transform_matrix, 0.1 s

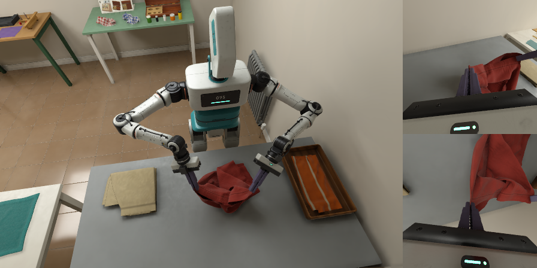R 525 -183 206, 48 22 -85, 17 93 34, 3. L 572 88 205, 57 -60 -55, -48 -80 37, 3. Base. Camera 869 -157 1143, -58 4 -82, 12 99 -4
right matrix: -0.859 0.169 0.483 0.525 0.306 0.926 0.220 -0.183 -0.410 0.337 -0.847 0.206; gripper: 0.003
left matrix: 0.664 -0.481 0.573 0.572 -0.056 -0.796 -0.603 0.088 0.746 0.368 -0.555 0.205; gripper: 0.003
base: 0.000 0.000 0.000

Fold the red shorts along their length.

right matrix: -0.840 0.034 0.542 0.522 0.224 0.931 0.288 -0.181 -0.495 0.364 -0.789 0.231; gripper: 0.000
left matrix: 0.646 -0.441 0.623 0.560 -0.002 -0.818 -0.576 0.105 0.764 0.370 -0.529 0.228; gripper: 0.000
